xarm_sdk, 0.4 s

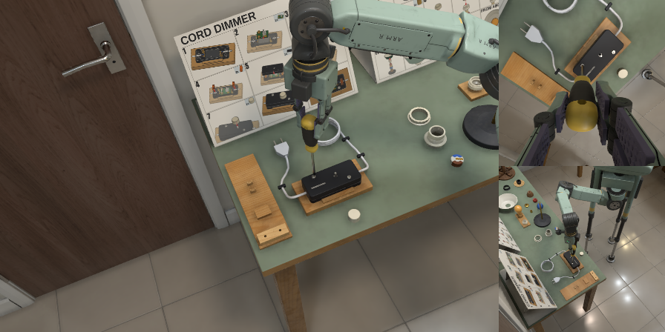R 672 -210 241, 2 7 -100, -99 12 -1, 31. Base. Camera 437 365 966, 35 -48 -80, -91 -40 -15
arm.set_servo_cartesian([671.5, -209.7, 241.2, -179.6, 4.1, -96.8])
arm.set_gripper_position(218)
base.move(0.0, 0.0, 0.0)

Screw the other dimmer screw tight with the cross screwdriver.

arm.set_servo_cartesian([675.8, -207.9, 241.5, -179.4, 4.0, -43.1])
arm.set_gripper_position(0)
